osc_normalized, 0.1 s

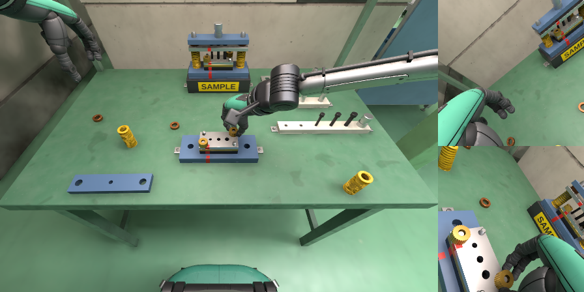R 501 -46 74, 4 -2 -100, 81 59 2, 16, tips 14 31 124, 24 64 125, 6 60 124, -10 43 56, -22 42 51. L 517 286 260, -1 1 -100, -100 0 1, 71, tips 15 -4 124, 24 -89 125, 6 -89 125, -10 -40 66, -21 -39 59. Base. Head 0 44. Camera 139 -1 459, 62 0 -79, 0 -100 0

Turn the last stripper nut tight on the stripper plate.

[0.000, 0.000, 0.000, 0.003, -0.003, -0.318, 0.97, 0.000, 0.000, 0.000, 0.000, 0.000, 0.000, 0.000, 0.000, 0.000, 0.000, 0.000, 0.000, 0.000, 0.000, 0.000, 0.000, 0.000, 0.000, 0.000, 0.000, 0.000, -0.47, 0.000, 0.000, 0.000, 0.000, 0.000, 0.000, 0.000, 0.000, 0.000, 0.000, 0.000, 0.000, 0.000, 0.000, 0.000, 0.000, 0.000, 0.000, 0.000, 0.000]
